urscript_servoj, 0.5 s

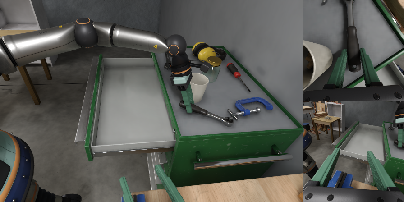R joints 49 27 -27 83 -62 90 -61, 451 -57 1076, -25 94 -24, 97 26 0, 64. L joints 96 32 -98 55 -80 66 -8, 658 236 989, 34 -19 -92, -50 -87 0, 29. Torso joints 348. Camera 423 -230 1430, 14 74 -65, 99 -13 6
servoj([0.8582, 0.4753, -0.4734, 1.4425, -1.0897, 1.5658, -1.0729]) # right
rq_move(51) # right
servoj([1.6809, 0.5585, -1.7109, 0.9594, -1.3948, 1.1551, -0.1387]) # left
rq_move(163) # left
set_torso([0.348])

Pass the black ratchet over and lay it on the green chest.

servoj([1.6587, 0.5532, -1.7148, 0.9491, -1.3961, 1.1524, -0.1521]) # left
rq_move(255) # left
